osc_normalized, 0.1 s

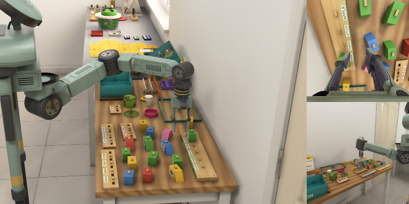R 774 -81 112, 1 0 -100, -97 25 -1, 43. Base. Camera 218 -1609 926, 25 88 -40, 96 -26 3

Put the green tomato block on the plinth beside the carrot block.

[-0.127, -0.080, 0.000, 0.001, -0.005, -0.051, 0.28, 0.000, 0.000, 0.000]
